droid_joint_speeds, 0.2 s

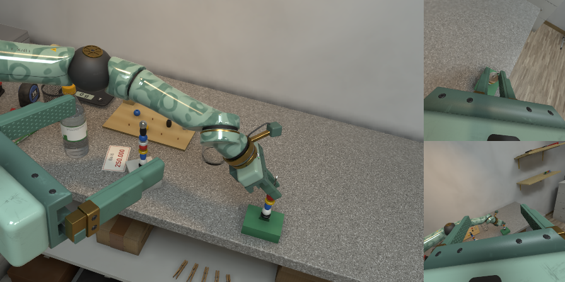R joints 64 66 -1 140 -118 77 16, 373 -216 1447, 80 60 -7, 60 -80 -3, 110. L joints 87 7 -96 47 -130 52 28, 729 58 1036, 65 -15 -74, -21 -98 1, 21. Torso joints 401. Base. Camera 375 -514 1699, 25 73 -64, 97 -23 11

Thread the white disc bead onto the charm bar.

[0.00, 0.00, -0.01, 0.00, 0.00, 0.00, 0.00, 0.00, 0.00, -0.01, 0.01, -0.03, 0.01, 0.00, -0.02, 0.70, 0.000, 0.000, 0.000, 0.00]
